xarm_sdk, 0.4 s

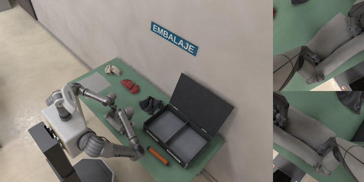R 452 -49 35, -70 -3 -72, 72 2 -70, 33, tips 14 23 135, 25 71 136, 7 73 136, -12 64 131. L 446 143 35, -69 -2 -72, -72 -3 69, 32, tips 14 -25 135, 25 -72 136, 6 -73 135, -11 -64 131. Base. Camera -128 -791 1603, 47 47 -75, 73 -69 2
right.set_servo_cartesian([452.4, -48.6, 34.9, -135.8, 0.1, 91.9])
right.set_gripper_position(267)
right.move_thumb(14.0, 23.4, 134.7)
right.move_index(25.2, 71.1, 135.8)
right.move_middle(6.7, 73.2, 136.3)
right.move_ring(-11.6, 64.4, 131.2)
left.set_servo_cartesian([446.5, 143.1, 34.6, 136.0, 0.3, -88.2])
left.set_gripper_position(260)
left.move_thumb(14.2, -24.5, 134.9)
left.move_index(24.7, -72.1, 136.0)
left.move_middle(6.5, -72.8, 135.3)
left.move_ring(-11.4, -64.2, 131.1)
base.move(0.0, 0.0, 0.0)

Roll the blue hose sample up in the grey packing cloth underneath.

right.set_servo_cartesian([452.6, -48.2, 35.3, -136.0, 0.0, 92.0])
right.set_gripper_position(147)
right.move_thumb(17.0, 50.1, 127.8)
right.move_index(23.5, 56.5, 131.2)
right.move_middle(5.9, 63.3, 133.5)
right.move_ring(-11.6, 64.0, 131.2)
left.set_servo_cartesian([446.6, 143.0, 36.7, 137.1, -0.1, -88.2])
left.set_gripper_position(147)
left.move_thumb(14.2, -26.5, 133.9)
left.move_index(24.7, -76.1, 135.0)
left.move_middle(6.5, -77.8, 135.3)
left.move_ring(-11.4, -76.3, 131.0)
base.move(-0.1, 0.0, 0.0)
